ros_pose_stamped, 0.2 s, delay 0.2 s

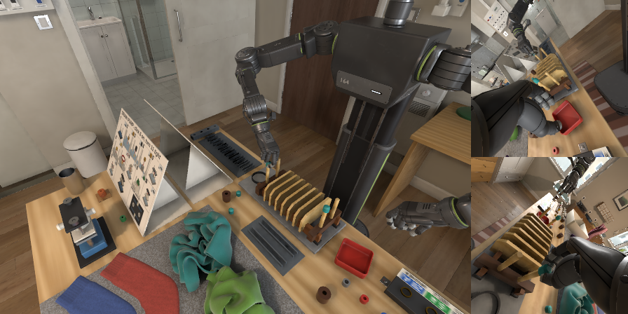R 440 -78 159, 12 2 -99, 13 99 4, 10, tips 11 27 105, 20 50 106, 5 50 105, -9 35 48, -18 35 43. L 369 341 187, 1 1 -100, -22 98 1, 29, tips 13 -19 104, 20 -60 105, 5 -60 105, -8 -34 55, -18 -33 50. Base. Camera 917 368 734, -46 -61 -65, -79 61 -2
right_pose: {position: {x: 0.4397, y: -0.0780, z: 0.1594}, orientation: {x: 0.066, y: 0.996, z: 0.015, w: 0.058}}
right_gripper: {position: 0.0101}
right_thumb: {thumb_x: 0.0107, thumb_y: 0.0271, thumb_z: 0.1049}
right_index: {index_x: 0.0202, index_y: 0.0499, index_z: 0.1063}
right_middle: {middle_x: 0.0050, middle_y: 0.0497, middle_z: 0.1051}
right_ring: {ring_x: -0.0088, ring_y: 0.0355, ring_z: 0.0477}
right_little: {little_x: -0.0184, little_y: 0.0352, little_z: 0.0431}
left_pose: {position: {x: 0.3689, y: 0.3405, z: 0.1865}, orientation: {x: -0.109, y: 0.994, z: 0.004, w: 0.005}}
left_gripper: {position: 0.0285}
left_thumb: {thumb_x: 0.0126, thumb_y: -0.0188, thumb_z: 0.1044}
left_index: {index_x: 0.0201, index_y: -0.0601, index_z: 0.1051}
left_middle: {middle_x: 0.0051, middle_y: -0.0598, middle_z: 0.1050}
left_ring: {ring_x: -0.0081, ring_y: -0.0338, ring_z: 0.0552}
left_little: {little_x: -0.0183, little_y: -0.0330, little_z: 0.0496}
base: {forward: 0.0000, left: 0.0000, turn_left: 0.000}

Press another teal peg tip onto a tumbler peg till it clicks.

right_pose: {position: {x: 0.4395, y: -0.0783, z: 0.1488}, orientation: {x: 0.065, y: 0.996, z: 0.015, w: 0.057}}
right_gripper: {position: 0.0003}
right_thumb: {thumb_x: 0.0159, thumb_y: 0.0533, thumb_z: 0.0943}
right_index: {index_x: 0.0169, index_y: 0.0334, index_z: 0.0998}
right_middle: {middle_x: 0.0046, middle_y: 0.0400, middle_z: 0.1000}
right_ring: {ring_x: -0.0088, ring_y: 0.0364, ring_z: 0.0468}
right_little: {little_x: -0.0181, little_y: 0.0353, little_z: 0.0432}
left_pose: {position: {x: 0.3692, y: 0.3403, z: 0.1865}, orientation: {x: -0.109, y: 0.994, z: 0.003, w: 0.005}}
left_gripper: {position: 0.0288}
left_thumb: {thumb_x: 0.0127, thumb_y: -0.0189, thumb_z: 0.1044}
left_index: {index_x: 0.0201, index_y: -0.0601, index_z: 0.1050}
left_middle: {middle_x: 0.0052, middle_y: -0.0597, middle_z: 0.1050}
left_ring: {ring_x: -0.0082, ring_y: -0.0338, ring_z: 0.0545}
left_little: {little_x: -0.0182, little_y: -0.0332, little_z: 0.0494}
base: {forward: 0.0000, left: 0.0002, turn_left: 0.000}
